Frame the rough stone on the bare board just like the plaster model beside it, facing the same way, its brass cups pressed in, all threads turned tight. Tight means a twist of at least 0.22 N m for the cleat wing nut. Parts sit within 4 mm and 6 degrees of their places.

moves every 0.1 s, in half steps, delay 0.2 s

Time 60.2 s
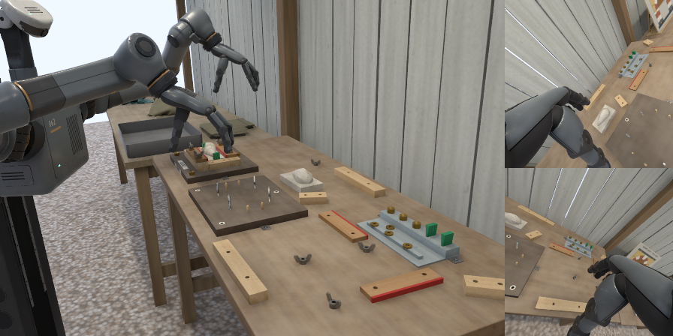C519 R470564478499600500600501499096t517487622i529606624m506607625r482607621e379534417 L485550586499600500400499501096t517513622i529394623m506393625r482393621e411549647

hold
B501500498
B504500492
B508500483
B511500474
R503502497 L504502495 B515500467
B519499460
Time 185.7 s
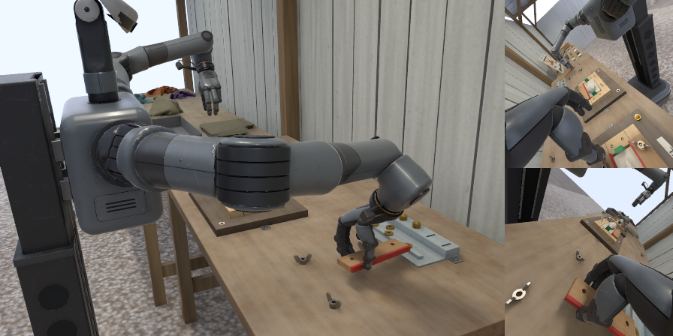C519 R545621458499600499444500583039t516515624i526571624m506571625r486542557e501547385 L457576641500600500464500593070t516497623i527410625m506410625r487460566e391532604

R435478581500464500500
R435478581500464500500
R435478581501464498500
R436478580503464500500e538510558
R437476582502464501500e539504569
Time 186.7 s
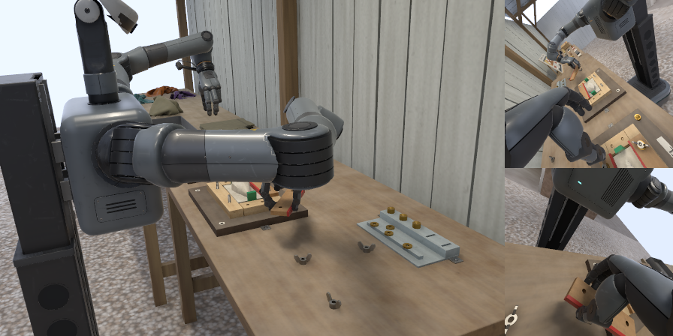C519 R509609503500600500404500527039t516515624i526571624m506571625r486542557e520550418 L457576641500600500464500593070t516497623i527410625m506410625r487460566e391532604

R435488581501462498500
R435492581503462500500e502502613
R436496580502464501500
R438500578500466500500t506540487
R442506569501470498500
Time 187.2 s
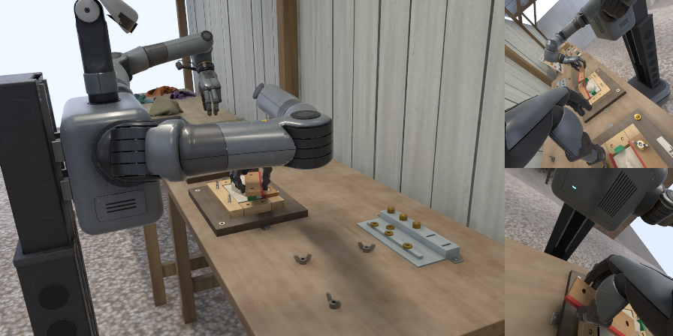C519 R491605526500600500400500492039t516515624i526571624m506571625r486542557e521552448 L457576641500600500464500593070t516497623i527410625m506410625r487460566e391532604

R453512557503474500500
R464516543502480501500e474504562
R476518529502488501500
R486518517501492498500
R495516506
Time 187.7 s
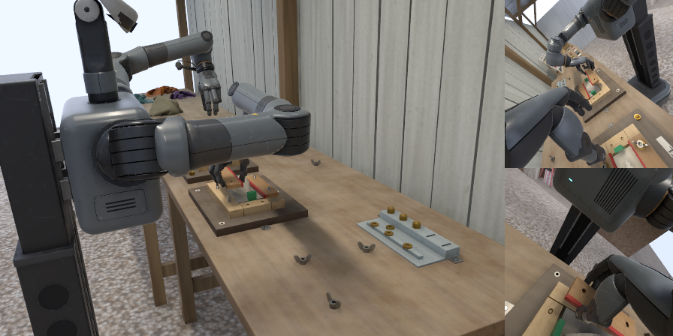C519 R478608542499600499405499467039t517515623i526571625m506571625r486542557e514554469 L457576641500600500464500593070t516497623i527410625m506410625r487460566e391532604

R500510500
R500506500502500501500
R500502500
hold
hold
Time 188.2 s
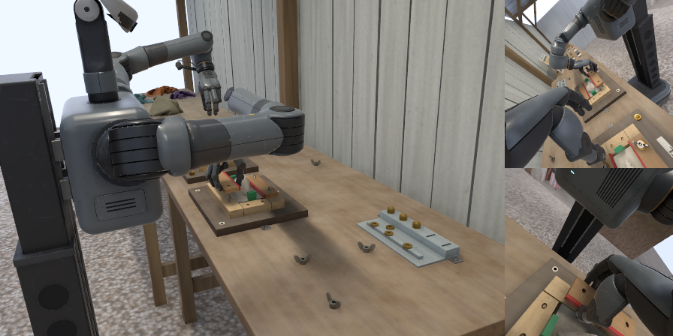C519 R477612544500600500406500465039t517515623i526571625m506571625r486542557e513556470 L457576641500600500464500593070t516497623i527410625m506410625r487460566e391532604

R501500498
R501502498502498501500
R500508497503498503500
R500514497503498503500
R501518498
R500522500
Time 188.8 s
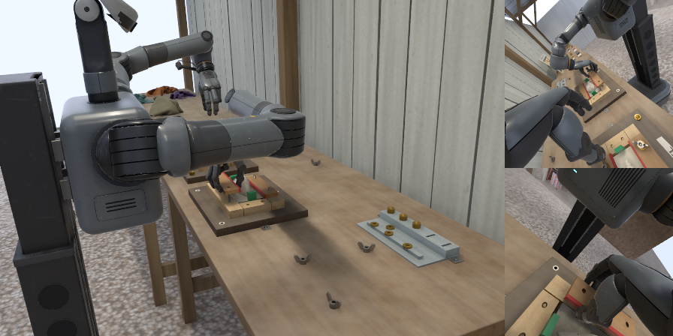C519 R477613544498600502407499464039t517515623i526571625m506571625r486542557e513557470 L457576641500600500464500593070t516497623i527410625m506410625r487460566e391532604

R500524500
R498524499
R498520499
R500514500503500500500t504540488m500480492
R500508500
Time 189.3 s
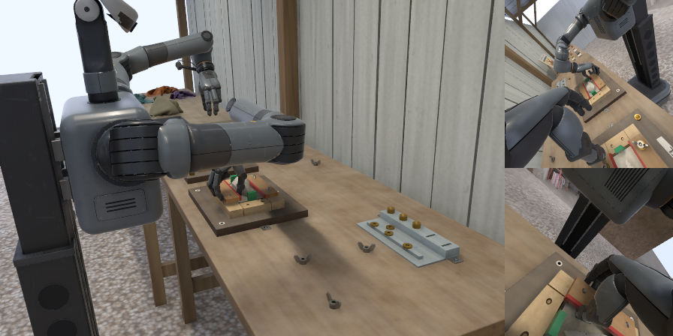C519 R477620543498600502407499463039t517515623i526571625m506571625r486542557e513560470 L457576641500600500464500593070t516497623i527410625m506410625r487460566e391532604

hold
R500500500
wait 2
Rt502521496i499490498m500490497
Rt499500500i500499500m500499500
Rt500499500i500501500m500501500
R500498500t500499500i500502500m500502500
Rt500499500i500502500m500502500
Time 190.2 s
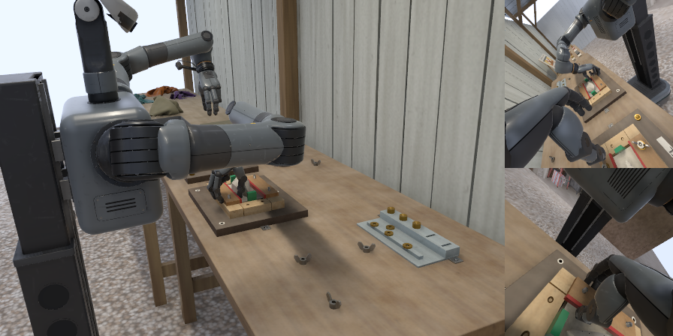C519 R477621544498600503407499463042t516513624i526572625m506572625r486542557e513561469 L457576641500600500464500593070t516497623i527410625m506410625r487460566e391532604

R501494498t500498500i500502500m500502500
R501482498t500495500i501508500m500507500r500499504e502486501
R498470499t500497500m500507500r500499505e503478500
R498460499t501500500r500499505
R500456500r500499505
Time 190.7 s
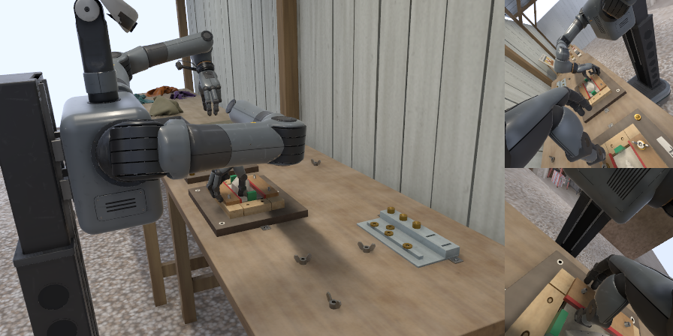C519 R477618544498600503407499463052t516509624i526579625m506578625r487542559e513558469 L457576641500600500464500593070t516497623i527410625m506410625r487460566e391532604

R500460500t500502500r500499505
R500468497
R500478497t500501500
R500490500
hold
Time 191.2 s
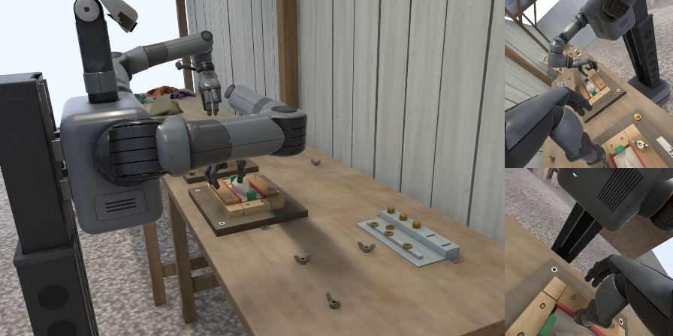C519 R477608543498600503407500464054t517511624i527582625m506581625r487540566e514555469 L457576641500600500464500593070t516497623i527410625m506410625r487460566e391532604

R500500500
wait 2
Rt505503501i500504500m500501500
Rt530518499i502519498m500512501r500499507
Rt550541486i504537490m500535499r500509533
Rt547561468i505545480m500554488r497550552
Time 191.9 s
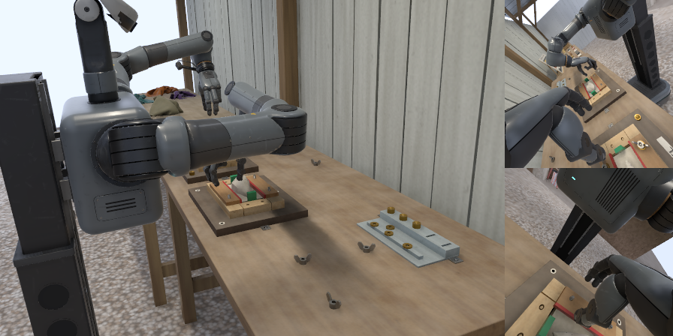C519 R477607543498600503407499464054t521513624i527585625m506582625r487540567e514554469 L457576641500600500464500593070t516497623i527410625m506410625r487460566e391532604

Rt518568456i504536479m500553477r492593529
Rt486555463m500534478r492588497
Rt481530480i501509492m500514488
Rt491508496i500502498m500502498
Rt496497506i499494506m500479516r501494505
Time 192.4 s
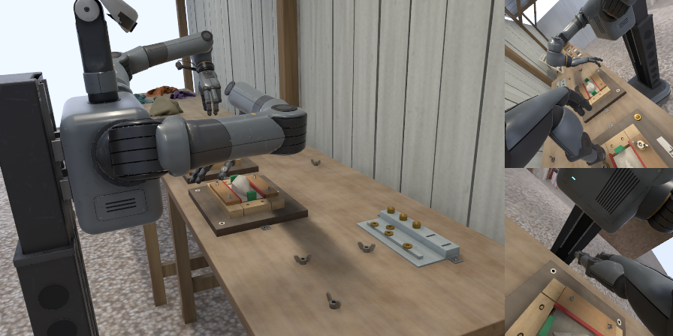C519 R477607543498600503407499464029t566598577i533638602m506650604r479632608e514554469 L457576641500600500464500593070t516497623i527410625m506410625r487460566e391532604

Rt494489513i498483514m500422519r505452519
Rt486483516i497478516m500396480r508409496
Rt479482513m500421444r507415454
Rt483486509i499491505m500469446r503452443
Rt490493502i499492504r500489465
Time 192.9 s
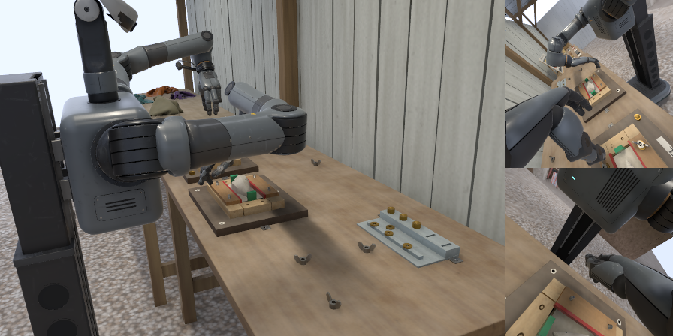C519 R477607543498600503407499464000t550588590i531620616m506553606r486562612e514555469 L457576641500600500464500593070t516497623i527410625m506410625r487460566e391532604

Rt496496501m500501493r500499489
Rt498498500r500501494
R503498500t499499500i500499500m500500499
R506498499500500497500
R517498501501502496500
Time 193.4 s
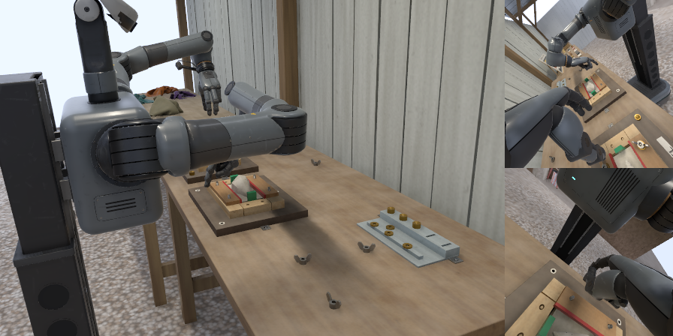C519 R477607543498600503407499464000t535577595i530610621m506541565r487537561e514554469 L457576641500600500464500593070t516497623i527410625m506410625r487460566e391532604

R534498500501504493500
R557498501502508488500e507486488
R578498503503510484500e506482487
R587502505503510484500e503480490
R586508504503510484500 Le500500500
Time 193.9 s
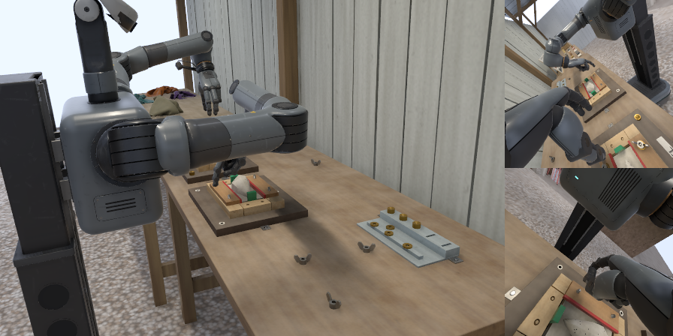C519 R488607544506600504406507468000t535577594i530610620m506540565r487537560e515552467 L457576641500600500464500593070t516497623i527410625m506410625r487460566e391532604

R573510503503510484500
R553510502502508488500
R531510500501504493500
R516504500
R504502501
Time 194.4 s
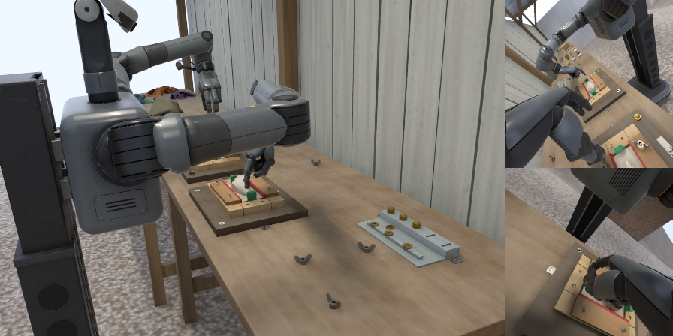C519 R507609545518598505405519476000t535577594i530610620m506540565r487537560e516549466 L457576641500600500464500593070t516497623i527410625m506410625r487460566e391532604

hold
hold
hold
R500504500
R500508500
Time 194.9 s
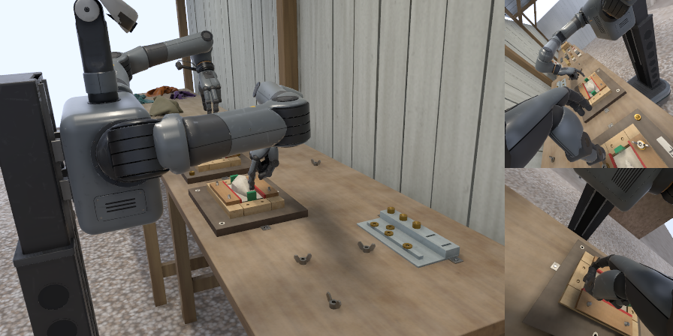C519 R508610545519598505405520476000t535577594i530610620m506540565r487537560e515550466 L457576641500600500464500593070t516497623i527410625m506410625r487460566e391532604

R500516500
R500522500
R500524500
R500522500500502497500
R499514502
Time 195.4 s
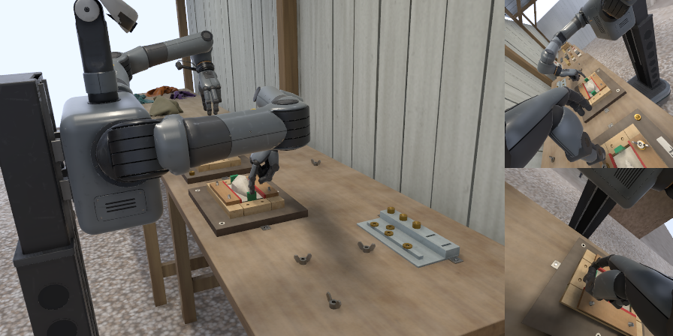C519 R508614545519598505405520476000t535577594i530610620m506540565r487537560e515552466 L457576641500600500464500593070t516497623i527410625m506410625r487460566e391532604

R497506503500500500500
R499502504
R499500504
hold
R499498502
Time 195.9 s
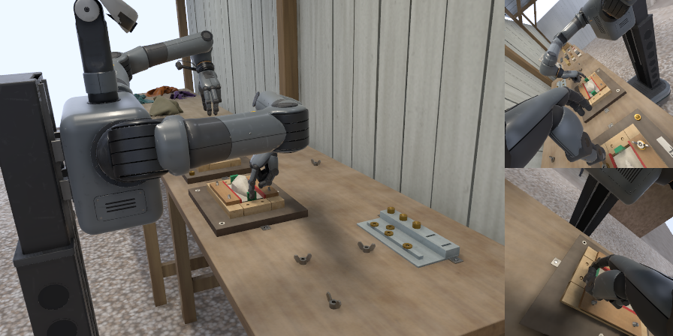C519 R508616546520598504405521476000t535577594i530610620m506540565r487537560e515553467 L457576641500600500464500593070t516497623i527410625m506410625r487460566e391532604

hold
hold
hold
R500496497
R501486496
R501474496
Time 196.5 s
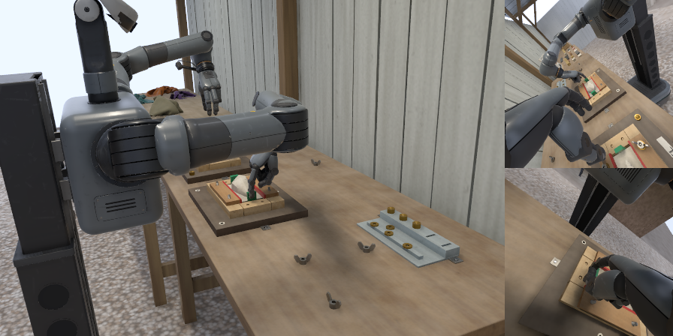C519 R508616546520598504405521476000t535577594i530610620m506540565r487537560e515553467 L457576641500600500464500593070t516497623i527410625m506410625r487460566e391532604

R501468498
R501466498
R500474500
R500486500
hold
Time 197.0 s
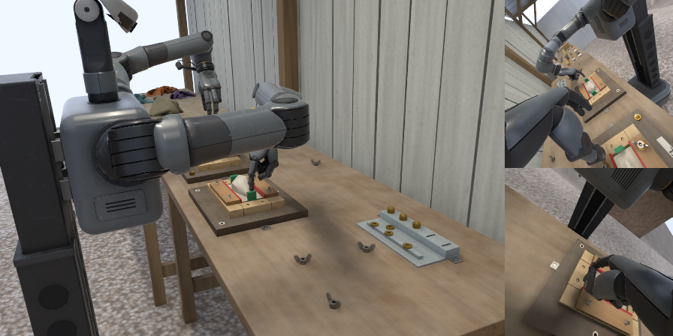C519 R508608546520598505405521477000t535577594i530610620m506540565r487537560e515550466 L457576641500600500464500593070t516497623i527410625m506410625r487460566e391532604

hold
hold
R498496499
R498492499
R500488500
R500484500
